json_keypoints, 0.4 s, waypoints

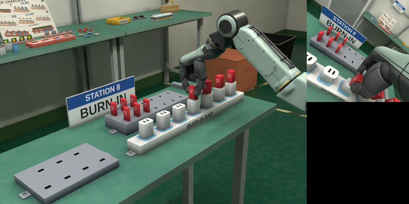R 490 -104 119, 2 -1 -100, 93 -37 2, 8, tips 20 38 149, 22 75 150, 8 54 76, -14 51 67. Camera 119 976 540, 40 -84 -38, -91 -42 -3
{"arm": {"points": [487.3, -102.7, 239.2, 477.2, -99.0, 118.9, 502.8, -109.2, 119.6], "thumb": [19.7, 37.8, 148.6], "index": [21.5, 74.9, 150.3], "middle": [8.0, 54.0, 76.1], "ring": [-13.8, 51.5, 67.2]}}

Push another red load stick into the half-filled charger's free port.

{"arm": {"points": [487.4, -102.6, 227.3, 480.5, -100.3, 107.1, 499.1, -107.7, 107.5], "thumb": [23.7, 53.9, 143.6], "index": [24.2, 58.2, 145.2], "middle": [8.0, 53.1, 76.7], "ring": [-13.8, 50.6, 67.8]}}
